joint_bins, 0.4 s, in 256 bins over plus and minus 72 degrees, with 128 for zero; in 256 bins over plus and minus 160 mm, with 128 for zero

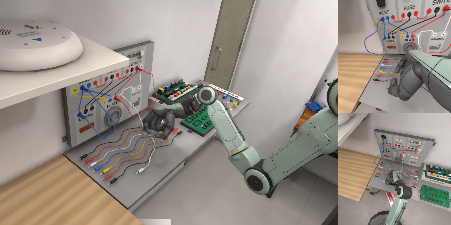R joints -27 11 115 37 -91 22, 437 388 156, -46 51 -73, 82 57 -11, 9, tips 22 36 129, 23 77 131, 8 52 89, -13 49 80. Torso joints 732. Base. Camera -302 610 790, 78 -29 -55, -26 -96 13

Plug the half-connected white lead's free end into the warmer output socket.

125 125 113 127 138 83 21 128 128 128 128 128 128 128 128 128 128 128 128 128 128 128 128
